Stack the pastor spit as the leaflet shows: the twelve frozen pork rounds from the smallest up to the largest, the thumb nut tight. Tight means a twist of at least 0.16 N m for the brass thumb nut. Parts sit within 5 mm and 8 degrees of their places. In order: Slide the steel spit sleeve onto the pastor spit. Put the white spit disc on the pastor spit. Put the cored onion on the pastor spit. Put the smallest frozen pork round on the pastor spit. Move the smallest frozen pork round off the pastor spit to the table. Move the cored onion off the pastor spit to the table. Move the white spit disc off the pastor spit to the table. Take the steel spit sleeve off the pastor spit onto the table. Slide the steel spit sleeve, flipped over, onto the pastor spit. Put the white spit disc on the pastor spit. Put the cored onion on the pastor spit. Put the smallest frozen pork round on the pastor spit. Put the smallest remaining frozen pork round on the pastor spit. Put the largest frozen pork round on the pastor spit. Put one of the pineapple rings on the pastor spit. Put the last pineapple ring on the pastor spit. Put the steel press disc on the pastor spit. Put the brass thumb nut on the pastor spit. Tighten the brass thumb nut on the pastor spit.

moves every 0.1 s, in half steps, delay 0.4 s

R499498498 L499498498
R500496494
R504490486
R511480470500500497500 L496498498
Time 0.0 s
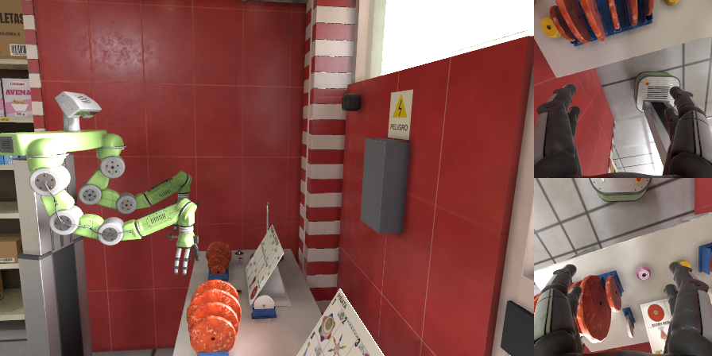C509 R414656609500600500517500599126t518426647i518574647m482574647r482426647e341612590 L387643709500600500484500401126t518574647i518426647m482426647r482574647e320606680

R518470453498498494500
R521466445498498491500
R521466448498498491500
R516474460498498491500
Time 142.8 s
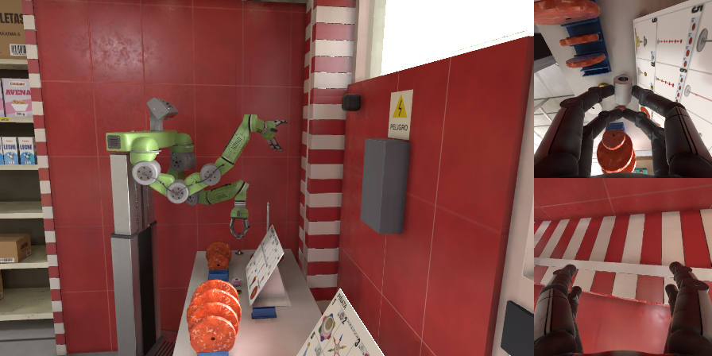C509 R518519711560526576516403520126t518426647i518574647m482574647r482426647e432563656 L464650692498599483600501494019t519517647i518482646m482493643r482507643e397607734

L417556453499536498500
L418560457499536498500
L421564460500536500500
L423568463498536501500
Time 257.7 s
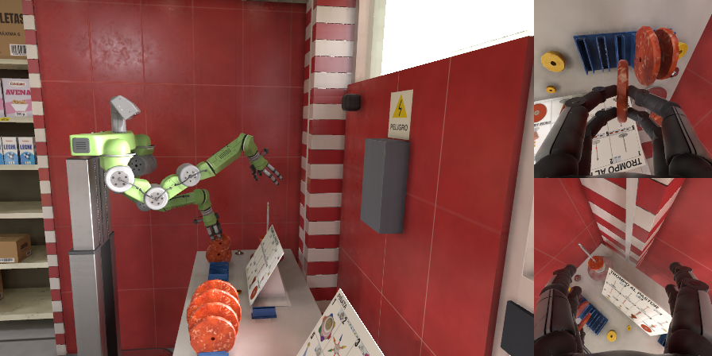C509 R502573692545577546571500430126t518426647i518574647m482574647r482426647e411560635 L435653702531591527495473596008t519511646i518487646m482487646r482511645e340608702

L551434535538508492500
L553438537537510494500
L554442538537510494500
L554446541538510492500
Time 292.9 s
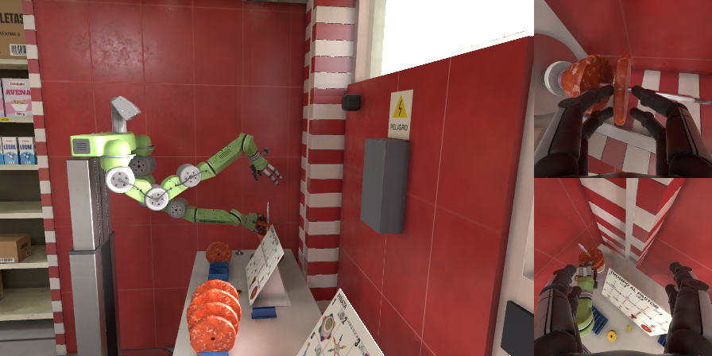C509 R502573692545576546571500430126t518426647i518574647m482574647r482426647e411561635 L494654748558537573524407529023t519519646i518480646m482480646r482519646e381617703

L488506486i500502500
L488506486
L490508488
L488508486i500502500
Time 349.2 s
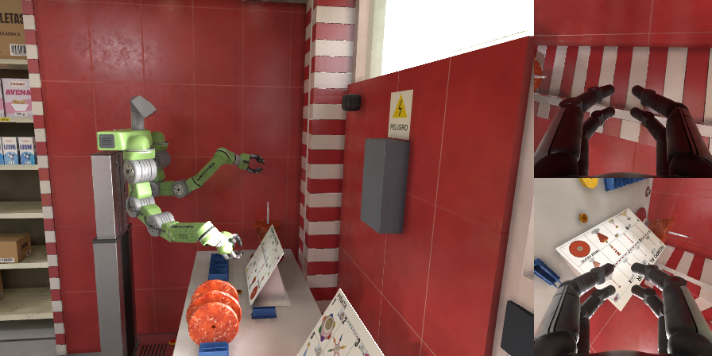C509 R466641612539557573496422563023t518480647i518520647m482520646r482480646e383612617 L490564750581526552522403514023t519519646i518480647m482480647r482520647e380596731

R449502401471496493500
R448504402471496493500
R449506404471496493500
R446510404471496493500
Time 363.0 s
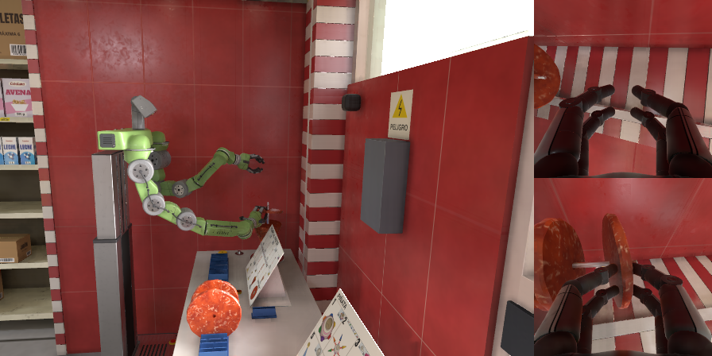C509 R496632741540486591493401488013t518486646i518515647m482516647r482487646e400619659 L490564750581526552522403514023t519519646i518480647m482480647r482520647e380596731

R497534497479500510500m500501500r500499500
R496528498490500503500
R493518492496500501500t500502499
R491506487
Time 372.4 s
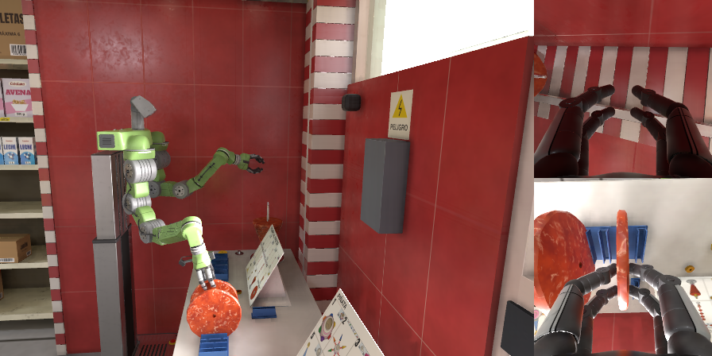C509 R443665581526597503488500599008t519488646i518512646m482512646r482488645e370624628 L490564750581526552522403514023t519519646i518480647m482480647r482520647e381598731

R549446582527488479500
R546450590529488478500
R541452594530488480500
R536452598533488480500e504500507
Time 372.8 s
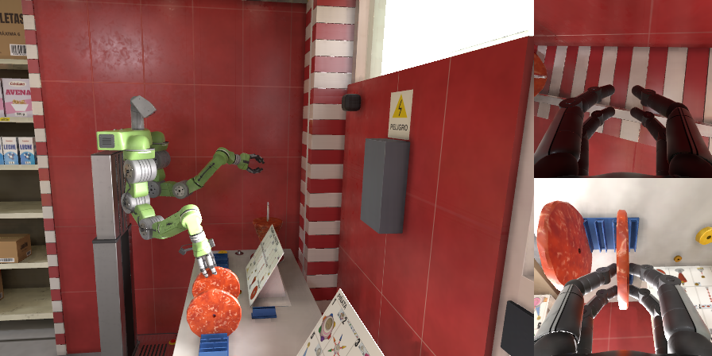C509 R445651586531595508486496599008t519488645i518512646m482512646r482488645e371619628 L490564750581526552522403514023t519519646i518480647m482480647r482520647e381598731

R532452602534488481500
R529454602535488483500
R528454603535490486500
R525456603536490487500
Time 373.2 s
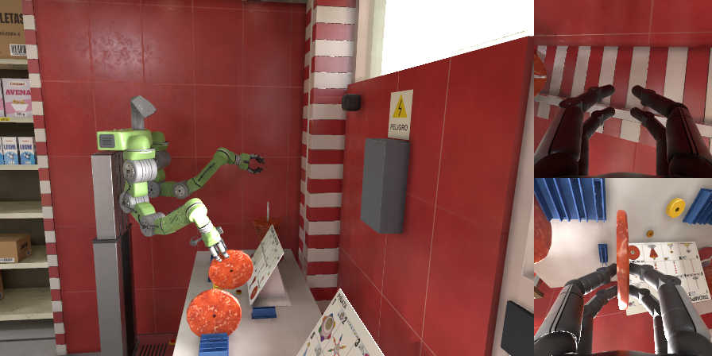C509 R455642604542586529476480595008t519489645i518512646m482512646r482488645e372616629 L490564750581526552522403514023t519519646i518480647m482480647r482520647e381598731

R520456604538492489500
R520456604536492490500
R519454605538492492500
R519454605540492495500
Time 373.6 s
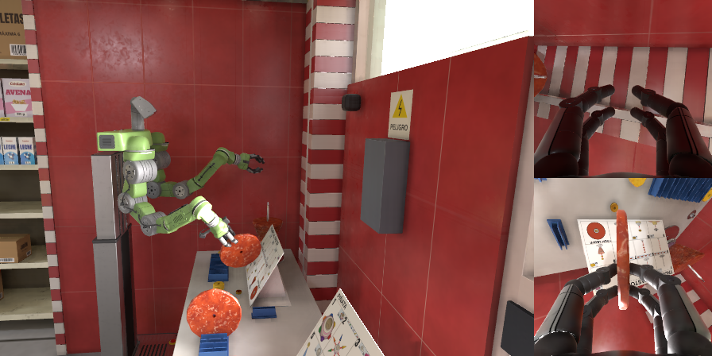C509 R463633626547572551466462586008t519489645i518512646m482512646r482488645e372617631 L490564750581526552522403514023t519519646i518480647m482480647r482520647e381598731

R519456605540494497500
R519458605541494499500
R519458605541494502500
R520460604541496505500
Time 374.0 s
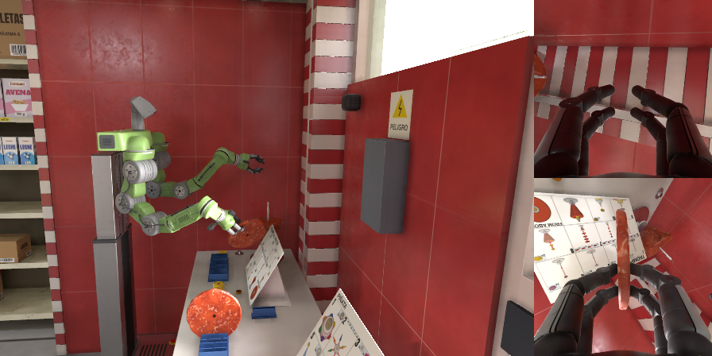C509 R468624648547554569459444572008t519489645i518513646m482512646r482488645e372617634 L490564750581526552522403514023t519519646i518480647m482480647r482520647e381598731

R522462605541496505500
R525466605541496507500t500528483i500456467m500456467
R526472604540498510500
R530478603540498513500
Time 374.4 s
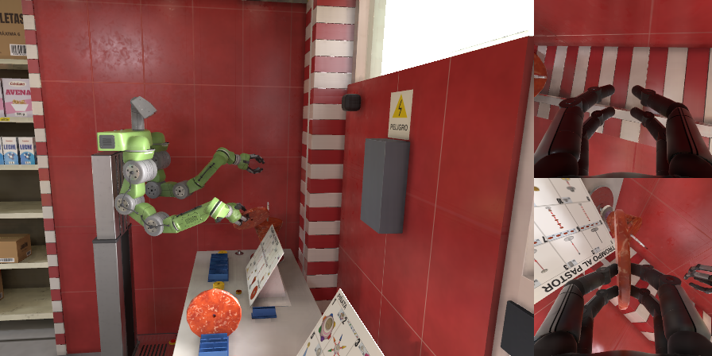C509 R472616670543534584457427552008t519489645i518513646m482512646r482488645e374619637 L490564750581526552522403514023t519519646i518480647m482480647r482520647e381598731

R532484602540498516500
R536490603537498518500i500456467r500540473
R538498602535500520500
R539508604534500521500
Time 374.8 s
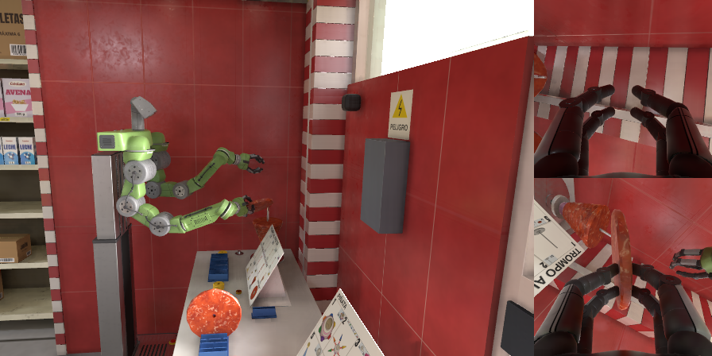C509 R477609690540515591460414532008t519490645i518513646m482513646r482489644e378620641 L490564750581526552522403514023t519519646i518480647m482480647r482520647e381598731

R538518602531500524500
R531524595527500522500
R521526577520502517500
R513522555515502511500t499527484i500455466m500455465r500539474
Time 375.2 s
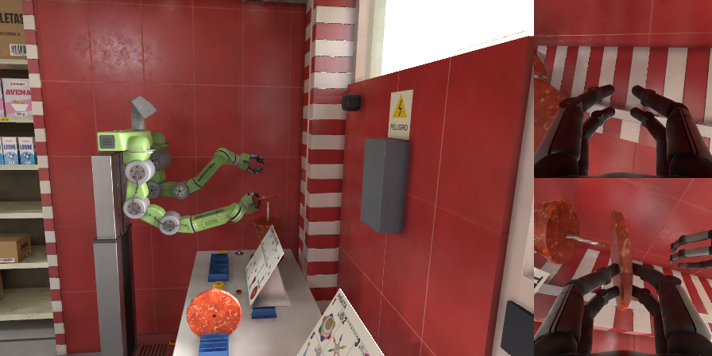C509 R486607715537495593474404505008t519490645i518513646m482513646r482489644e387620646 L490564750581526552522403514023t519519646i518480647m482480647r482520647e381598731

R506514534511502507500
R502504517
R497498505503500500500
hold
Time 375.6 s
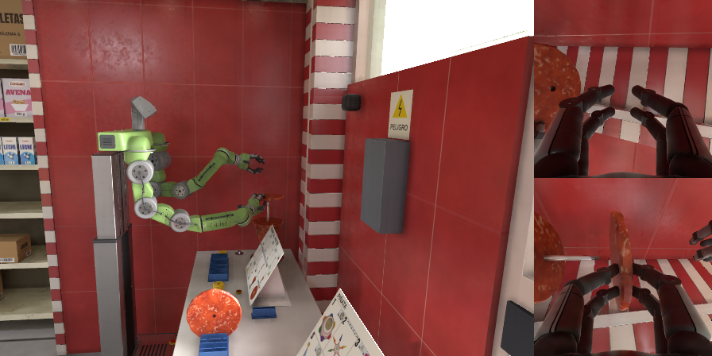C509 R494613735538484591489401488008t519490645i518514646m482513646r482489644e395619655 L490565750581526552522403514023t519519646i518480647m482480647r482520647e381598731

hold
R497496500i500455465r500538475
R497496500504500499500
R497496500
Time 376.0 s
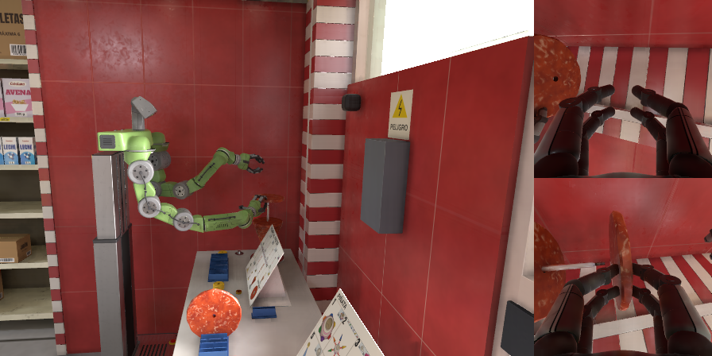C509 R495615740540482590493402484008t518490645i518513646m482513646r482489644e397619657 L490564750581526552522403514023t519519646i518480647m482480647r482520647e381598731

R496500498505500496500
R496504498506500495500
R496510498508500493500
R499510498t500527485r500538476
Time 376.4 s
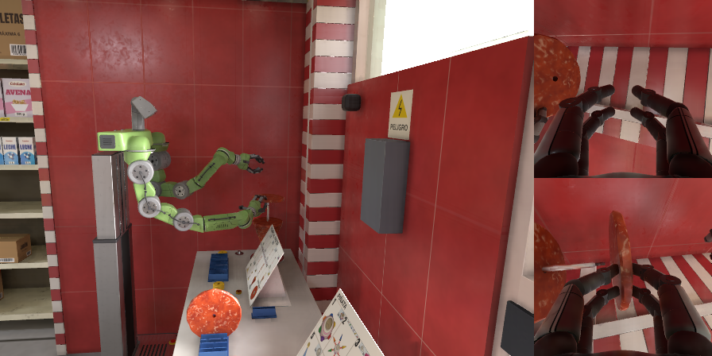C509 R495615740539482590493402483008t518490645i518513646m482513646r482489644e397619657 L490564750581526552522403514023t519519646i518480647m482480647r482520647e381598731

R497512500506500498500e507498502
R496512498e507496502
R496514498i500454464m500455464
R496512498
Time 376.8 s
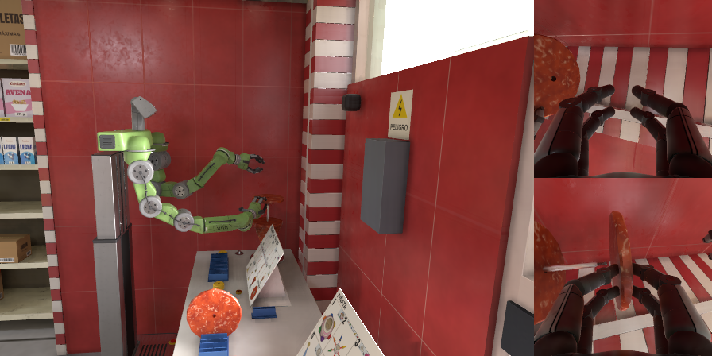C509 R495618740539478590490402481008t518490645i518513646m482513646r482489644e398620658 L490564750581526552522403514023t519519646i518480647m482480647r482520647e381598731

R497510500502500499500
R497506500
hold
R496496498
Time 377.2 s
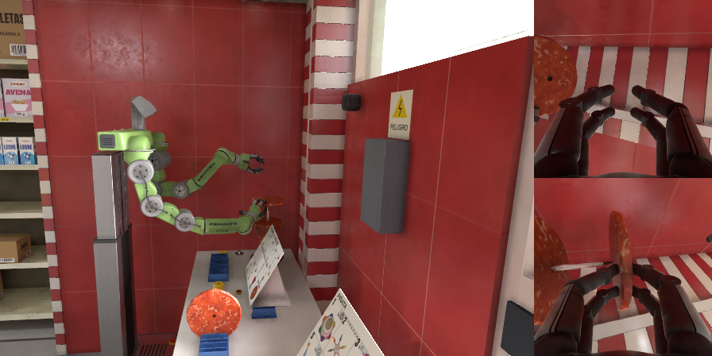C509 R495621739539477589490403480008t518489645i518513646m482513646r482489644e399620658 L490564750581526552522403514023t519519646i518480647m482480647r482520647e381598731

hold
hold
hold
hold
R496494498t500526485i500454463r500537477
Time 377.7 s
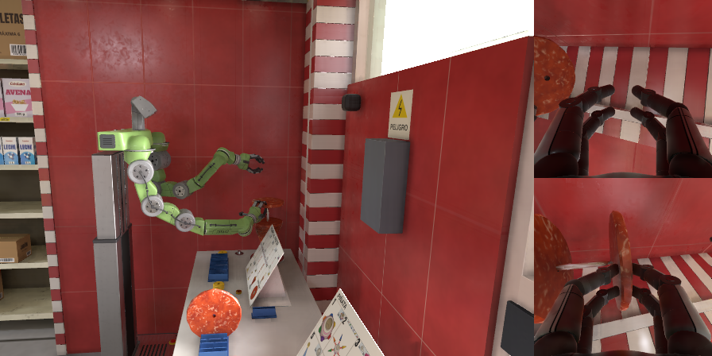C509 R495623740539478589490403480008t518489645i518513646m482513646r482489644e399620658 L490564750581526552522403514023t519519646i518480647m482480647r482520647e381598731

R495494497
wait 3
R497500500
R497506500
R496514498
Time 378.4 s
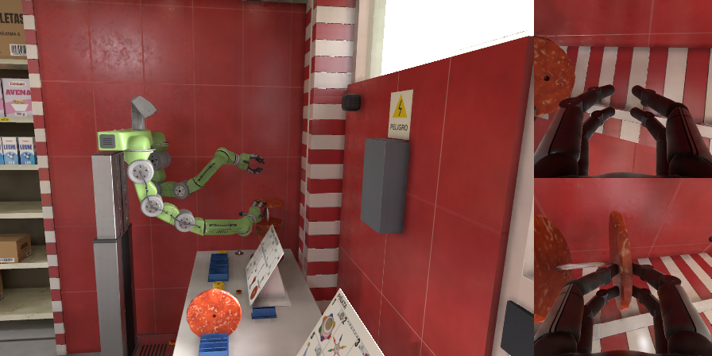C509 R495623739539478589490403480008t518489645i518513646m482513646r482489644e399621658 L490564750581526552522403514023t519519646i518480647m482480647r482520647e381598731

R496520498500500500500t500520490i500462474m500463475r500529485
R496526498497500500500t500507498i500485494m500485494r500511497
R496526498494500502500t500499500i500501500m500501500r500500501
R495526497485500507500t500499500i500501500r500499500
R493520495477500510500t500499499i500501499m500500499r500499499
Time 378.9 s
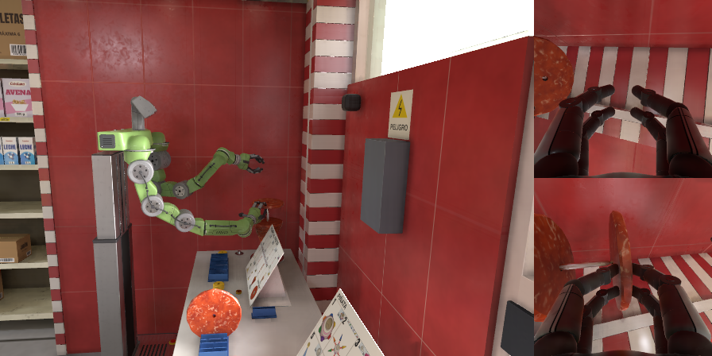C509 R495624739539478589490403480008t518489645i518513646m482513646r482489644e399621658 L490564750581526552522403514023t519519646i518480647m482480647r482520647e381598731

R493518492472500511500t500501499i500501499m500500499r500500499
R493520492471500512500t500500499r500501499
R496520495469500513500t500499499i500502500m500502500r500499499
R497528497469500516500
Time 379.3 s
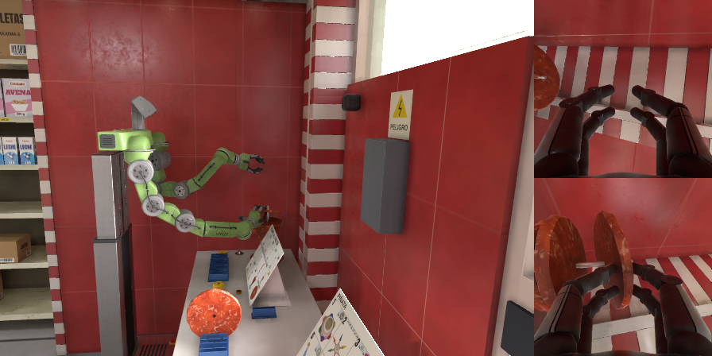C509 R495631739539485591493401486015t518485646i518516648m482516648r482485646e399621658 L490565750581526552522403514023t519519646i518480647m482480647r482520647e381598731

R499528498478500511500e505478503 Le503502500
R497526497487500506500
R493516492493500501500
R491506487
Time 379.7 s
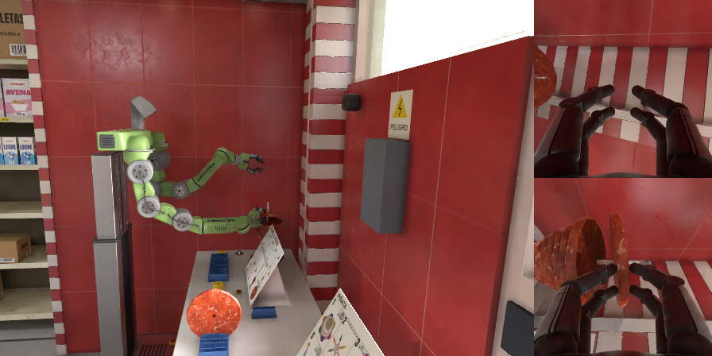C509 R494636738540504592500400505016t518485645i518517647m482516647r482485645e397619656 L489564750581526552522403514023t519519646i518480647m482480647r482520647e381598731

R490506485t500502500r500503500
R491506487r500504500
R491512487r500504499
R493510485t500502499r500504498
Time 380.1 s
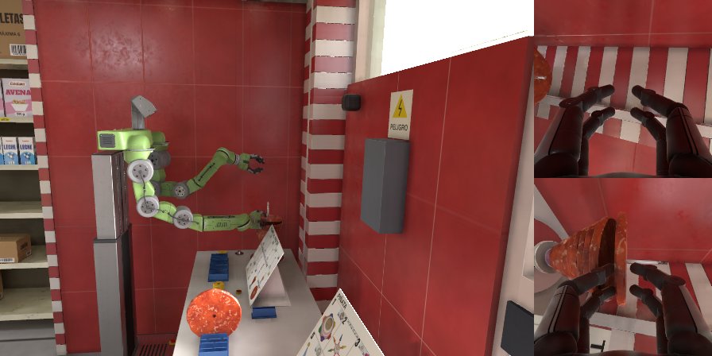C509 R494642737539520590507402519019t518483645i518518647m482517647r482482645e397616656 L490565750581526552522403514023t519519646i518480647m482480647r482520647e381598731

R489504475t500502499r500504498
R484494466
R480488464t500499501i500502500m500502500r500499501
R485482471t500497502r500496502
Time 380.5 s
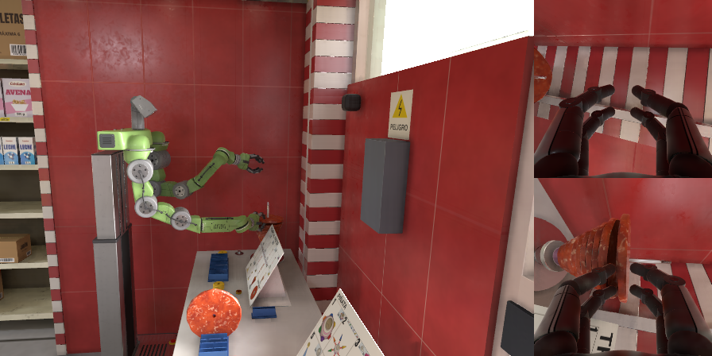C509 R492645735539521590507402520019t518483645i518518647m482517647r482483645e395618655 L490564750581526552522403514023t519519646i518480647m482480647r482520647e381598731

R491488484t500496502
R496496495r500496502
hold
hold
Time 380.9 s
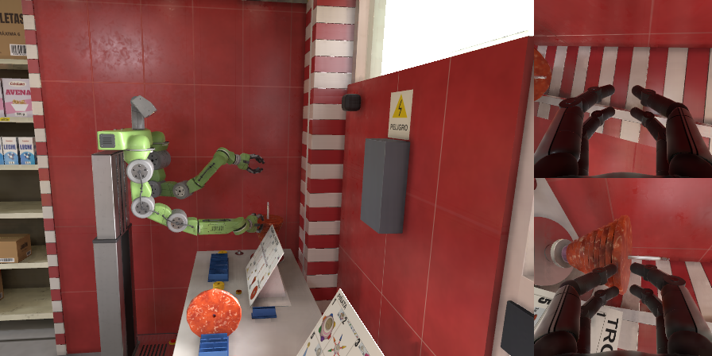C509 R490644728539521590507402520018t518485645i518518647m482518647r482486644e391619652 L490564750581526552522403514023t519519646i518480647m482480647r482520647e381598731

R497498500
hold
R498496491497500500500
R499494480495500497500
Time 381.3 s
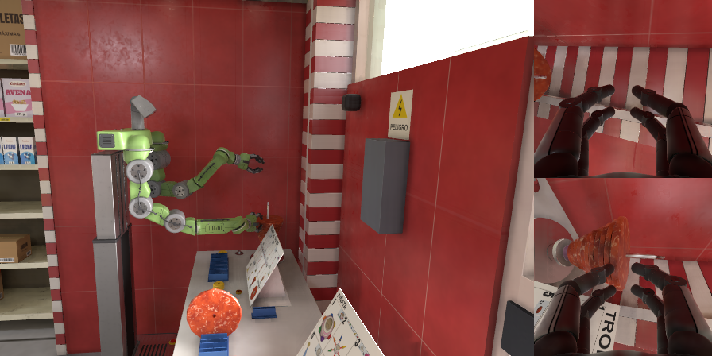C509 R489643726539520590507402519023t518481647i518520647m482519647r482481647e390619651 L490564750581526552522403514023t519519646i518480647m482480647r482520647e381598731

R498492457488498492500
R493492427480494486500
R487492405474494482500
R481494395470494484500
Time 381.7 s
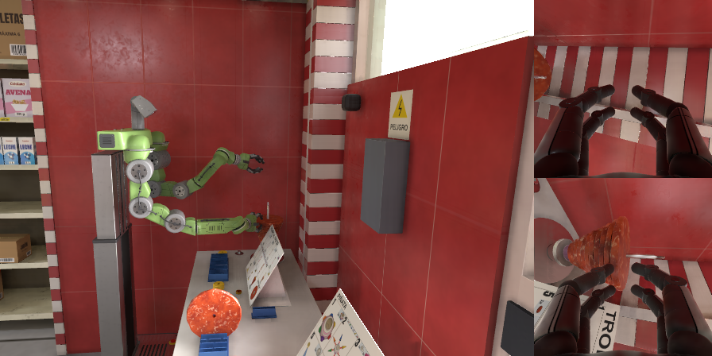C509 R489643726539521590507402520023t518481647i518520647m482519647r482481647e390619651 L490564750581526552522403514023t519519646i518480647m482480647r482520647e381598731

R480498393469494485500
R480502393467494486500
R481504392468494488500
R483506394468494490500
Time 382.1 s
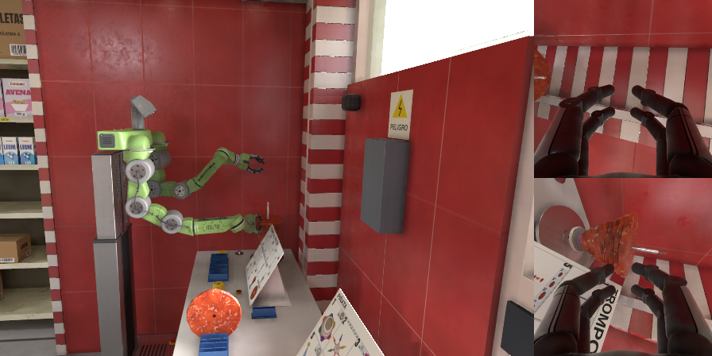C509 R488642712539529587497406533023t518481647i518520647m482519647r482481647e387619646 L490564750581526552522403514023t519519646i518480647m482480647r482520647e381598731

R483508394469494495500
R484508392470494496500
R484508392470496496500
R484508392469496498500
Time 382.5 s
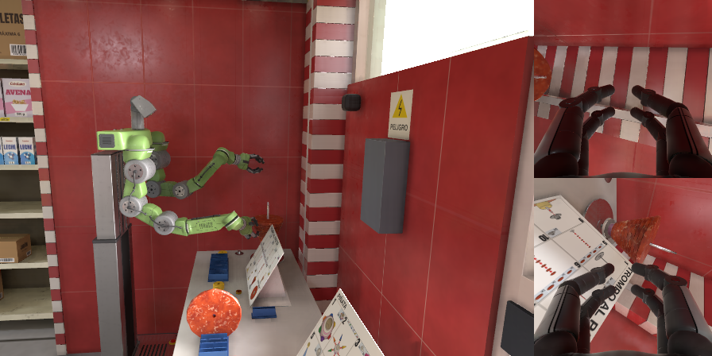C509 R484642688540545580486416553023t518481647i518520647m482519647r482481647e382619641 L490564750581526552522403514023t519519646i518480647m482480647r482520647e381598731

R483508394470496499500
R484506392472498501500
R483508394471498503500
R483506394473498505500
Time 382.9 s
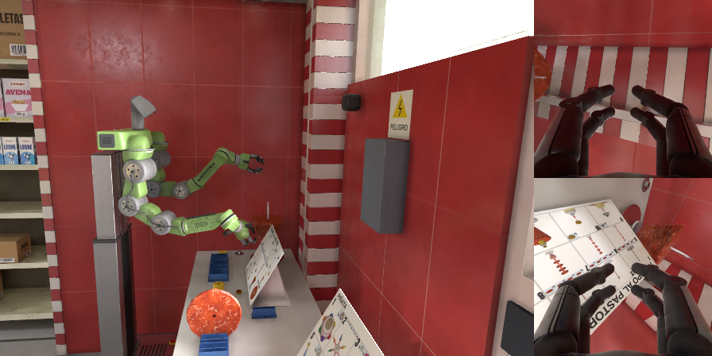C509 R481644668539558572481428567023t518481647i518520647m482519647r482481647e381617636 L490564750581526552522403514023t519519646i518480647m482480647r482520647e381598731

R483504394473498505500
R480502393472500508500
R478502395474500509500
R478500395474500509500
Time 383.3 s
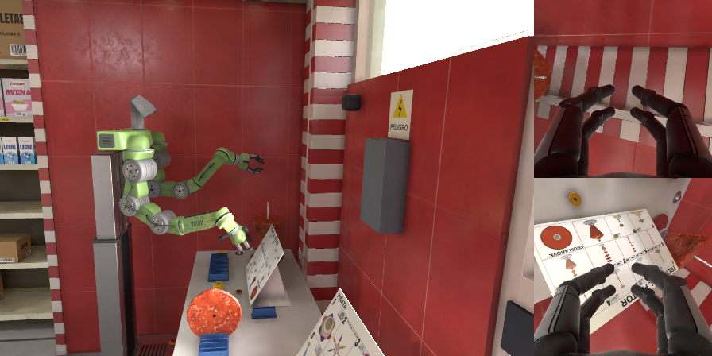C509 R477647642538573558480446581023t518481647i518520647m482519647r482481647e382615632 L490564750581526552522403514023t519519646i518480647m482480647r482520647e381598731

R477500396474500509500
R473498394475500511500
R471498396475500514500
R470496397475500514500
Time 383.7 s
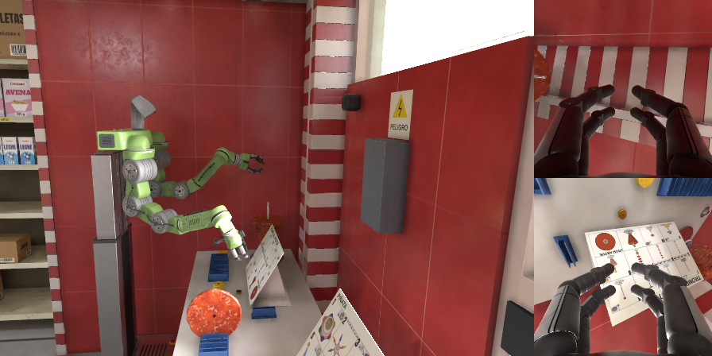C509 R473648618533584543481461590023t518481647i518520647m482519647r482480647e385612626 L490564750581526552522403514023t519519646i518480647m482480647r482520647e381598731

R467494400476502515500
R464492399477502517500
R459490403477502517500
R455490404477502517500
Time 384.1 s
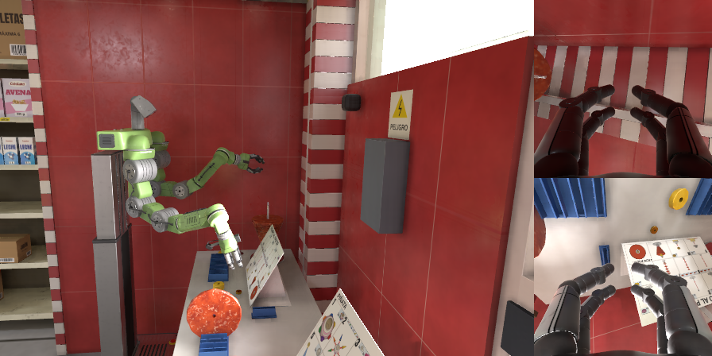C509 R468649595526592528484476596023t518481647i518520647m482519647r482480647e389608619 L490564750581526552522403514023t519519646i518480647m482480647r482520647e381598731

R454492416482502516500
R457492431485502516500
R462496453489502512500
R474496472492502507500
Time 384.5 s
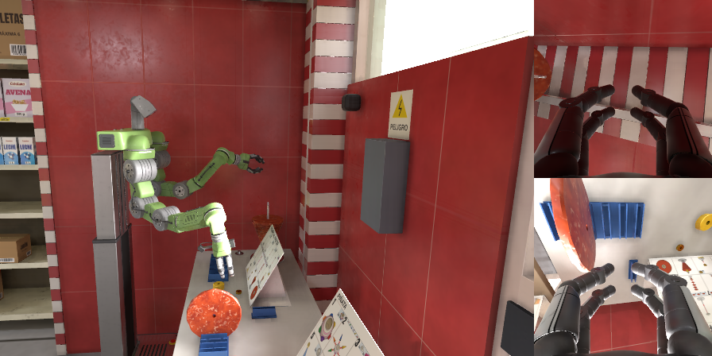C509 R462648576517597515486488598023t518481647i518520647m482519647r482480647e392604612 L490564750581526552522403514023t519519646i518480647m482480647r482520647e381598731

R484498487
hold
R496498501498500501500
hold
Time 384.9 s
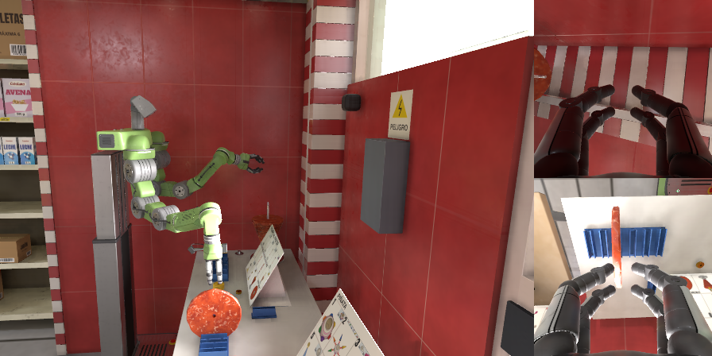C509 R451647557505600502489498599023t518481647i518520647m482519647r482480647e393602607 L490564750581526552522403514023t519519646i518480647m482480647r482520647e381598731

R500498503
R500504503
R500516503
R500532503
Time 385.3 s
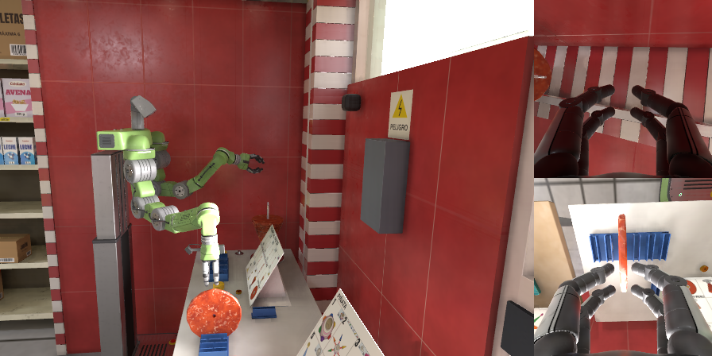C509 R449647555504600501489500599023t518481647i518520647m482519647r482480647e392602606 L490564750581526552522403514023t519519646i518480647m482480647r482520647e381598731

R501548502
R503552503
R500544503
R500534503
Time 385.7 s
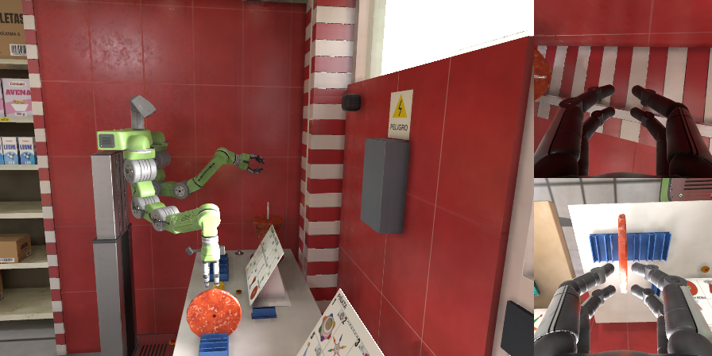C509 R450649555503600501489500599023t518481647i518520647m482519647r482480647e392603607 L490564750581526552522403514023t519519646i518480647m482480647r482520647e381598731

R498526501
R498520501t500502499i500496499m500496499r500504499
R498514501t500506498i500491497m500491497r500509497
R498508501t500502499i500497499m500497499r500503499
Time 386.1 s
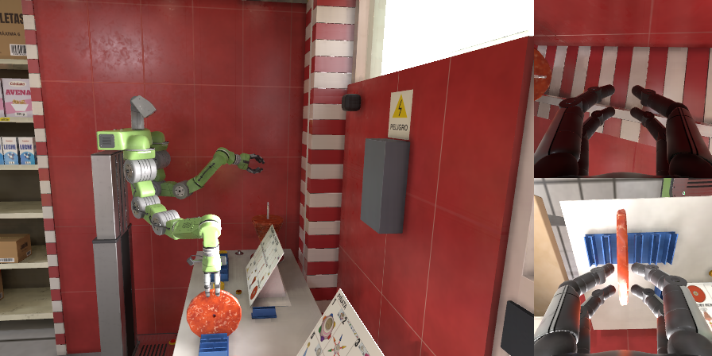C509 R450659556503600501489500599023t518481647i518520647m482519647r482480647e392608607 L490564750581526552522403514023t519519646i518480647m482480647r482520647e381598731

Rt500499501i500502501m500502501r500498501
Rm500504502
Rm500503501
Rm500501500
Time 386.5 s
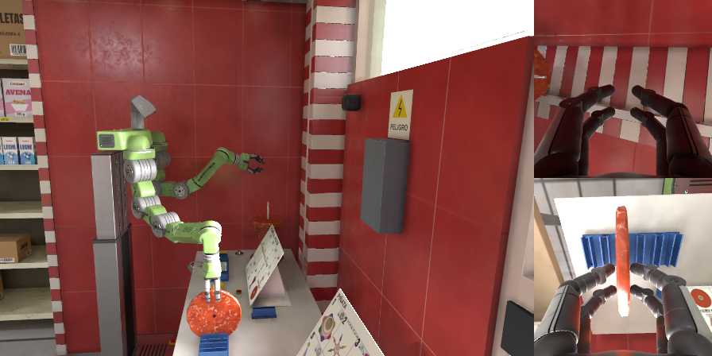C509 R451665555503600501489500599017t518483646i518516646m482516646r482484646e392610607 L490564750581526552522403514023t519519646i518480647m482480647r482520647e381598731

hold
R498496504
R500498506
hold
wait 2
